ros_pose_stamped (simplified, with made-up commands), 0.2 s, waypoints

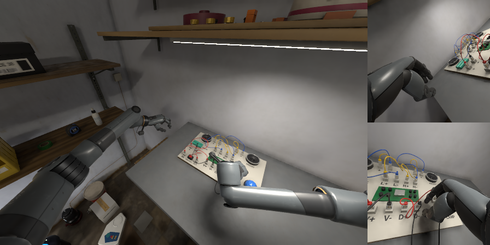R 479 -228 917, 25 5 -97, 41 -91 6, 6, tips 17 31 124, 25 62 125, 6 44 75, -13 40 66. L 752 112 982, 25 -43 -87, -42 76 -50, 22, tips 17 -28 123, 25 -66 125, 6 -66 124, -13 -40 66. Base. Head 0 36. Camera 137 1 1474, 81 0 -59, 0 -100 0
right_pose: {position: {x: 0.4792, y: -0.2278, z: 0.9172}, orientation: {x: 0.969, y: 0.214, z: 0.127, w: 0.004}}
right_gripper: {position: 0.0061}
right_thumb: {thumb_x: 0.0167, thumb_y: 0.0306, thumb_z: 0.1236}
right_index: {index_x: 0.0249, index_y: 0.0624, index_z: 0.1250}
right_middle: {middle_x: 0.0056, middle_y: 0.0439, middle_z: 0.0750}
right_ring: {ring_x: -0.0131, ring_y: 0.0400, ring_z: 0.0663}
left_pose: {position: {x: 0.7520, y: 0.1121, z: 0.9816}, orientation: {x: -0.243, y: 0.936, z: -0.247, w: 0.069}}
left_gripper: {position: 0.0223}
left_thumb: {thumb_x: 0.0168, thumb_y: -0.0275, thumb_z: 0.1234}
left_index: {index_x: 0.0253, index_y: -0.0663, index_z: 0.1245}
left_middle: {middle_x: 0.0056, middle_y: -0.0663, middle_z: 0.1241}
left_ring: {ring_x: -0.0131, ring_y: -0.0404, ring_z: 0.0663}
base: {forward: 0.0000, left: 0.0000, turn_left: 0.000}
head: {pan: 0.002, tilt: 0.629}

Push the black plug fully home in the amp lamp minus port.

right_pose: {position: {x: 0.4826, y: -0.2269, z: 0.9148}, orientation: {x: 0.969, y: 0.214, z: 0.128, w: 0.002}}
right_gripper: {position: 0.0068}
right_thumb: {thumb_x: 0.0173, thumb_y: 0.0306, thumb_z: 0.1238}
right_index: {index_x: 0.0249, index_y: 0.0627, index_z: 0.1253}
right_middle: {middle_x: 0.0056, middle_y: 0.0440, middle_z: 0.0751}
right_ring: {ring_x: -0.0131, ring_y: 0.0402, ring_z: 0.0662}
left_pose: {position: {x: 0.7530, y: 0.1116, z: 0.9820}, orientation: {x: -0.243, y: 0.936, z: -0.247, w: 0.069}}
left_gripper: {position: 0.0221}
left_thumb: {thumb_x: 0.0169, thumb_y: -0.0281, thumb_z: 0.1229}
left_index: {index_x: 0.0255, index_y: -0.0672, index_z: 0.1247}
left_middle: {middle_x: 0.0056, middle_y: -0.0651, middle_z: 0.1240}
left_ring: {ring_x: -0.0133, ring_y: -0.0404, ring_z: 0.0658}
